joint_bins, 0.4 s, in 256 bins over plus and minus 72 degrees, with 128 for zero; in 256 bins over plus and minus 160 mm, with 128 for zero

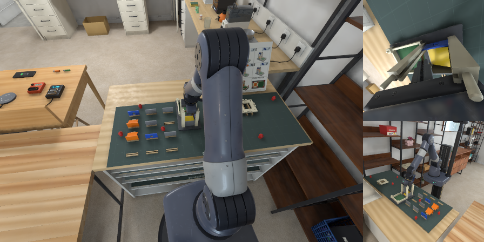R joints 4 45 94 -2 23 95, 564 -35 78, 31 -3 -95, -94 12 -31, 4. Torso joints 530. Base. Camera 13 136 747, 58 -14 -80, -23 -97 0

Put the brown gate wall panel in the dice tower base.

128 132 128 128 125 128 14 128 128 128 128
